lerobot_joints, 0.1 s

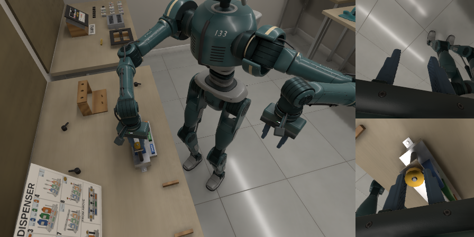R joints 78 2 -83 57 76 -90 19, 540 11 980, -1 -1 -100, 59 -81 0, 29. L joints 119 104 -102 132 -83 107 -150, 260 408 1111, 0 0 -100, 0 -100 0, 46. Torso joints 485. Base. Camera 771 486 1687, -47 -48 -74, -70 71 -2
{"right_j1.pos": 77.9, "right_j2.pos": 2.0, "right_j3.pos": -82.8, "right_j4.pos": 57.5, "right_j5.pos": 76.3, "right_j6.pos": -90.0, "right_j7.pos": 18.8, "right_grip.pos": 27, "left_j1.pos": 119.3, "left_j2.pos": 103.9, "left_j3.pos": -102.0, "left_j4.pos": 132.2, "left_j5.pos": -83.4, "left_j6.pos": 107.0, "left_j7.pos": -150.2, "left_grip.pos": 41, "t1.pos": 485.1, "forward.pos": 0.0, "left.pos": 0.0, "turn_left.pos": 0.0}

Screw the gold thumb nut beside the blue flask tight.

{"right_j1.pos": 76.5, "right_j2.pos": 2.1, "right_j3.pos": -80.2, "right_j4.pos": 57.6, "right_j5.pos": 73.7, "right_j6.pos": -90.6, "right_j7.pos": 47.1, "right_grip.pos": 23, "left_j1.pos": 119.3, "left_j2.pos": 103.8, "left_j3.pos": -102.0, "left_j4.pos": 132.1, "left_j5.pos": -83.4, "left_j6.pos": 107.0, "left_j7.pos": -150.2, "left_grip.pos": 41, "t1.pos": 485.0, "forward.pos": 0.2, "left.pos": 0.1, "turn_left.pos": 0.0}
